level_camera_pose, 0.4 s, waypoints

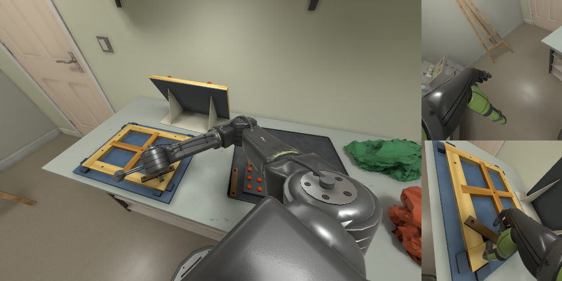R -212 503 316, 0 100 1, -48 0 87, 25, tips 16 18 107, 16 73 108, 6 44 70, -10 41 61, -22 40 56. L -523 128 -142, 0 100 0, 96 0 -28, 96, tips 15 12 123, 21 -106 124, 4 -106 125, -13 -107 122, -28 -104 102. Base. Head -38 45. Camera 549, 0 71 71, 100 0 0
R447626329500600501452500587025t500500500i500500500m500500500r500500500l500500500 L369532215500600500596500472096t500500500i500500500m500500500r500500500l500500500 B500500500 E500500

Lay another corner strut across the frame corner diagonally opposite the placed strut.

R464618339500600501443500582044t499487513i498514513m500500504r500500505l501500503
